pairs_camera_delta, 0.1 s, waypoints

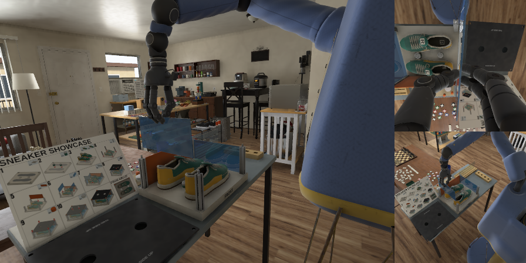R -131 -51 774, 3 99 16, -65 14 -75, 0, tips 0 -11 176, 15 9 177, -15 9 178. Base. Camera 476, -4 -97 -23

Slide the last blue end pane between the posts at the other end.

position x=+0 y=+30 z=+2 rotation rx=-0.7 ry=-3.7 rz=-0.4 thumb thumb_x=+0 thumb_y=+21 thumb_z=-11 index index_x=+0 index_y=-17 index_z=-8 middle middle_x=+0 middle_y=-17 middle_z=-8 | base forward=+0 left=+0 turn_left=+0.0
